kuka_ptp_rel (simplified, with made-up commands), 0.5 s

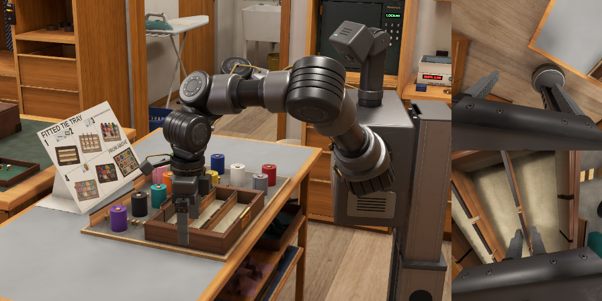R joints 104 11 -120 92 -62 13 -86, 548 -119 58, 1 0 -100, 97 -25 1, 18. L joints -22 136 22 103 -71 39 128, 449 473 304, 0 0 -100, 0 -100 0, 110. Torso joints 738. Base. Camera 227 1646 894, 12 -93 -34, -99 -12 0

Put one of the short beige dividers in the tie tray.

R: PTP_REL {A1 5.07, A2 2.98, A3 0.83, A4 -0.14, A5 -2.75, A6 4.90, A7 -3.47}
R: GRIP(11.8)
L: PTP_REL {A1 -0.15, A2 0.15, A3 0.10, A4 -0.08, A5 0.04, A6 0.06, A7 0.09}
